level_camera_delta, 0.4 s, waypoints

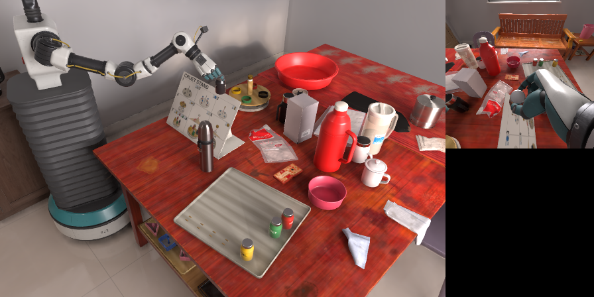R -13 737 1384, 52 81 27, 45 1 -89, 19, tips 15 23 124, 16 70 125, 7 45 63, -10 42 56, -22 41 51. Base. Camera 1124, 0 64 77, 100 0 0

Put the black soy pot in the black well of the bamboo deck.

R500499500500500500485t502519496i502482495m500500500r500500500l501499500 B586546493
